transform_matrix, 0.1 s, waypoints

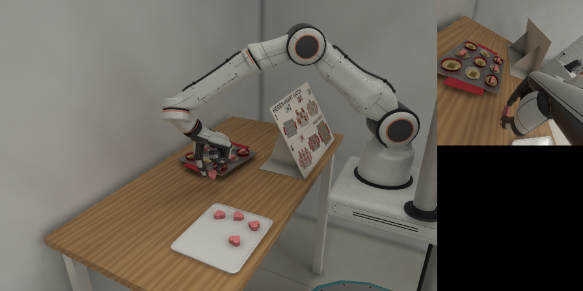R 594 163 959, 1 0 -100, -42 -91 -1, 17, tips 21 37 177, 22 90 178, 10 62 97, -14 58 87, -31 57 78. Base. Camera -13 1084 1558, 48 -77 -42, -86 -51 -4
matrix: 0.909 -0.417 0.012 0.594 -0.417 -0.909 0.001 0.163 0.011 -0.006 -1.000 0.959; gripper: 0.017; thumb: 0.021 0.037 0.177; index: 0.022 0.090 0.178; middle: 0.010 0.062 0.097; ring: -0.014 0.058 0.087; little: -0.031 0.057 0.078
base: 0.000 0.000 0.000

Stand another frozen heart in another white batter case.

matrix: 0.919 -0.377 0.115 0.612 -0.373 -0.926 -0.055 0.140 0.127 0.008 -0.992 0.962; gripper: 0.003; thumb: 0.022 0.042 0.176; index: 0.022 0.086 0.177; ring: -0.014 0.058 0.086; little: -0.030 0.057 0.079
base: 0.001 0.000 0.000
